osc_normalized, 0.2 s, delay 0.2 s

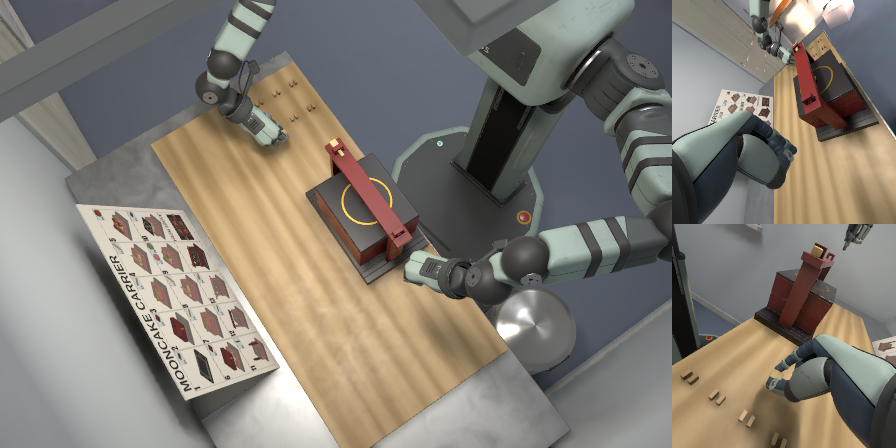R 462 -278 69, -44 6 -90, 14 99 0, 4, tips 13 27 104, 13 50 106, 6 37 56, -8 35 49. L 518 187 240, 1 0 -100, -29 96 0, 0, tips 18 -37 68, 14 -40 105, 6 -37 62, -9 -34 56. Base. Camera 806 310 1351, -21 -26 -94, -72 69 -3

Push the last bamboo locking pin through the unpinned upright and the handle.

[0.008, 0.145, 0.242, -0.002, -0.002, -0.223, 1.00, 0.000, 0.000, 0.000, 0.000, 0.000, 0.000, 0.000, 0.000, 0.000, 0.000, 0.000, 0.000, 0.000, 0.000, 0.000, 0.000, 0.000, 0.000, 1.00, 0.000, 0.000, 0.000, 0.000, 0.000, 0.000, 0.000, 0.000, 0.000, 0.000, 0.000, 0.000, 0.000, 0.000, 0.000]
